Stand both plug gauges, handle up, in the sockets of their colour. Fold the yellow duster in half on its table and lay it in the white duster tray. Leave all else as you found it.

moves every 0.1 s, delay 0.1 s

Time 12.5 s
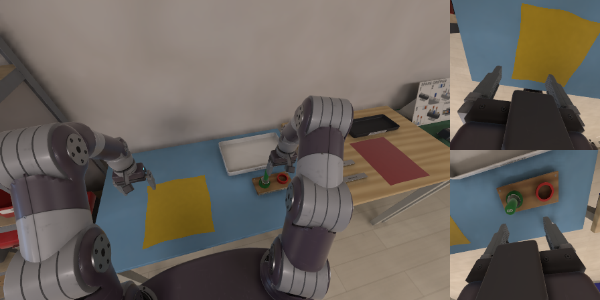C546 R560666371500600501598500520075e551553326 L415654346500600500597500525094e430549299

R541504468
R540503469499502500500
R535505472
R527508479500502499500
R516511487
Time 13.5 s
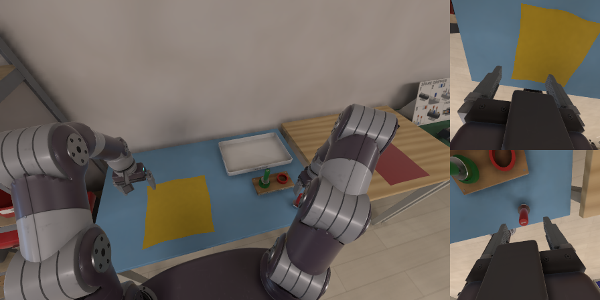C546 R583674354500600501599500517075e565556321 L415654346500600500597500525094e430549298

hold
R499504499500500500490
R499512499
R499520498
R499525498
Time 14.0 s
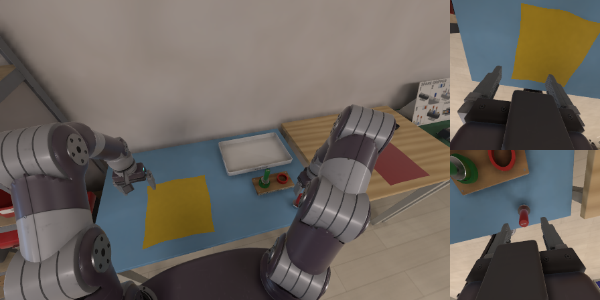C546 R583677354500600500599500517065e566559324 L415654346500600500597500525094e430549299

R499528498
R499528499
R498526498
R499520498500500499500
R499513498
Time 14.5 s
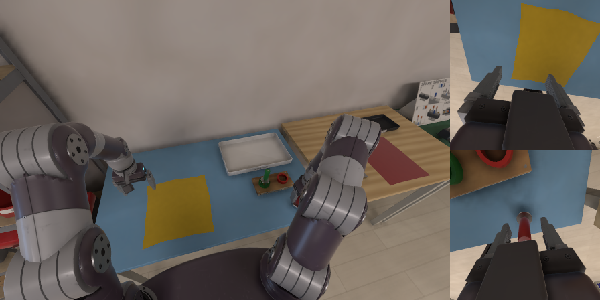C546 R583692354500600500599500517065e569570330 L415654346500600500597500525094e430549298

R499505499
hold
hold
R500499499500500500460
R500499499500500500460
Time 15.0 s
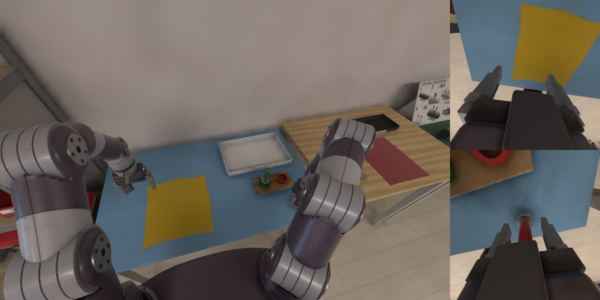C546 R583694354500600500599500517053e570571331 L415654346500600500597500525094e430549299

R500499499500500500460
R500499499500500500475
hold
hold
R499493499
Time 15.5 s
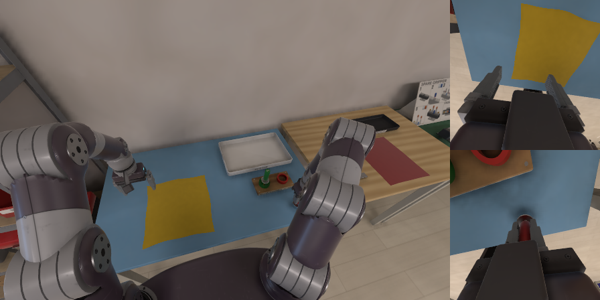C546 R583695354500600500599500517024e570571331 L415654346500600500597500525094e430549299

R499482500
R497470507
R494459517500499500500
R489462529500498500500
R485474540
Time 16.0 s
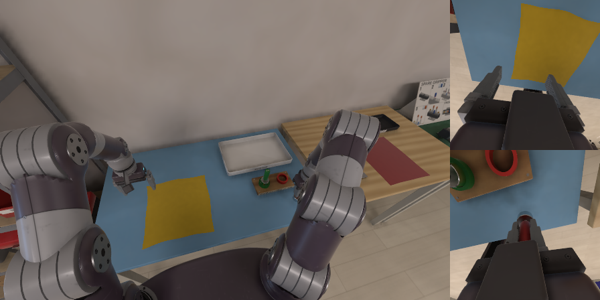C546 R580680361500600499598500518024e564562328 L415654346500600500597500525094e430549299

R483484548501498500500
R483487550
R485489544
R488494533
R492500521
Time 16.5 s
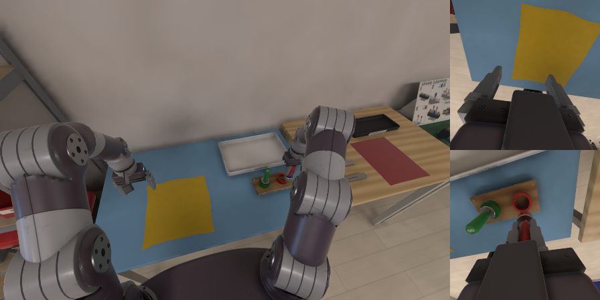C547 R573675382500600499598500520024e558566335 L415654346500600500597500525094e430549298

R496506511
R498510504
R499511501
R500508499
hold
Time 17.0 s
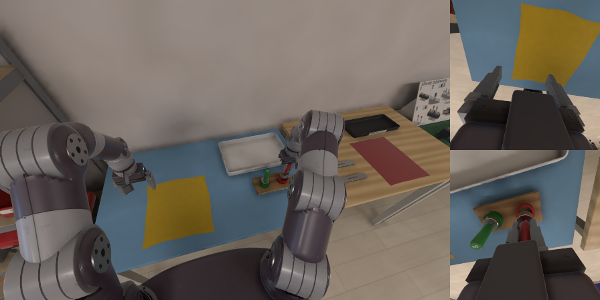C546 R571681387500600500598500520024e557572339 L415654346500600500597500525094e430549298

hold
R499497499
hold
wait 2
R499497498
R498497498
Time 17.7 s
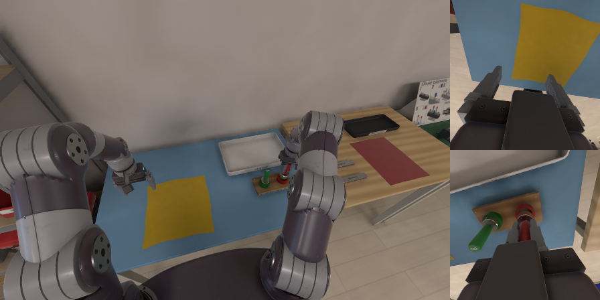C546 R571681387500600500598500520024e557572339 L415654346500600500597500525094e430549298

hold
hold
hold
R500499499
R500501499
R499503499
